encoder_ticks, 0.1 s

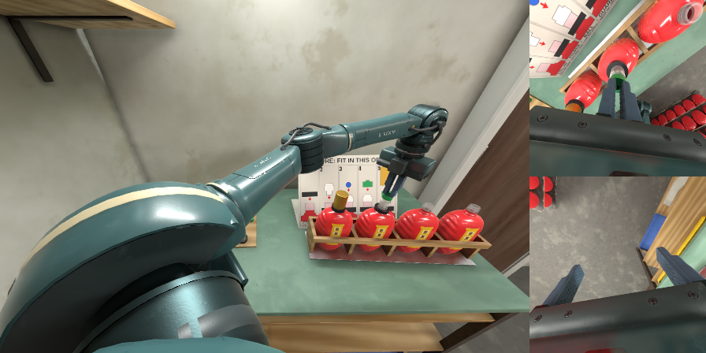R joints -22 125 34 115 -58 83 -140, 377 -299 343, 0 0 -100, 0 100 0, 110. L joints 92 21 -79 47 -97 100 24, 622 212 266, 0 0 -100, -2 -100 0, 9. Torso joints 434. Base. Head 56 32. Camera 79 74 583, 47 70 -54, 83 -56 0
1798,3472,2434,3352,1392,2994,452,110,3096,2287,1150,2582,948,3186,2323,9,434,0,0,2048,2685,2417

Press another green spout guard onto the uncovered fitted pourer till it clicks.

1798,3472,2434,3352,1392,2994,452,110,3092,2288,1149,2585,947,3182,2325,7,434,0,0,2048,2684,2417
